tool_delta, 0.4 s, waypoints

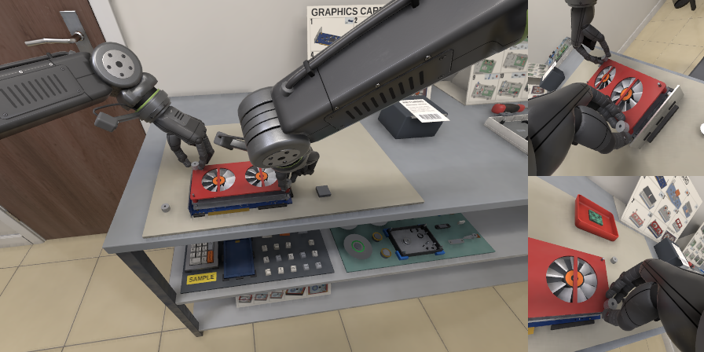R 45 319 306, 0 100 0, 47 0 88, 14, tips 12 26 104, 20 51 106, 6 53 106, -9 36 47, -18 35 43. L -145 319 359, -1 100 0, -100 -1 9, 14, tips 14 -26 105, 19 -53 106, 6 -52 105, -8 -36 47, -18 -35 42. Base. Camera 386, 0 71 71, 100 0 0

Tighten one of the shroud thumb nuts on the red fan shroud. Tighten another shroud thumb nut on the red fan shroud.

R499500500500500387509t501496500i500505500m499504500r500499505l500499504 L502498500500501387507t499504500i500496500m500495500r500502506l500502505 B500500500
